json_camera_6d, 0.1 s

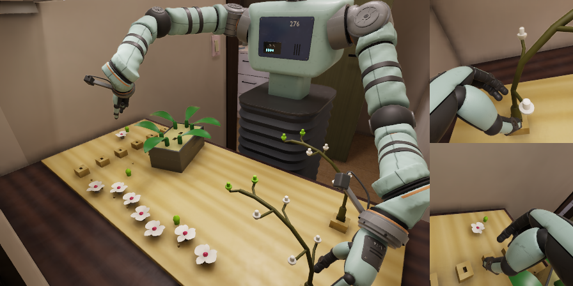R -317 -100 784, -35 79 49, 1 -52 85, 17, tips 13 19 105, 12 61 105, 6 36 62. L 170 227 385, -49 67 56, 33 -45 83, 38, tips 13 -14 105, 20 -65 106, 5 -64 105. Base. Camera 474, -3 -87 -49
{"right": {"position": [-0.317, -0.100, 0.784], "rotation": [-0.935, -0.309, -0.175, 0.013, -0.523, 0.852], "gripper": 0.017, "thumb": [0.013, 0.019, 0.105], "index": [0.012, 0.061, 0.105], "middle": [0.006, 0.036, 0.062]}, "left": {"position": [0.170, 0.227, 0.385], "rotation": [-0.807, -0.591, -0.002, 0.328, -0.452, 0.830], "gripper": 0.038, "thumb": [0.013, -0.014, 0.105], "index": [0.020, -0.065, 0.106], "middle": [0.005, -0.064, 0.105]}, "base": [0.000, 0.000, 0.000]}

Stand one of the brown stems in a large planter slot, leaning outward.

{"right": {"position": [-0.317, -0.099, 0.784], "rotation": [-0.935, -0.308, -0.174, 0.013, -0.523, 0.852], "gripper": 0.018, "thumb": [0.013, 0.018, 0.105], "index": [0.012, 0.061, 0.105], "middle": [0.006, 0.036, 0.062]}, "left": {"position": [0.161, 0.239, 0.395], "rotation": [-0.812, -0.584, 0.003, 0.329, -0.453, 0.829], "gripper": 0.038, "thumb": [0.013, -0.014, 0.105], "index": [0.020, -0.065, 0.106], "middle": [0.005, -0.064, 0.105]}, "base": [0.000, 0.000, 0.000]}
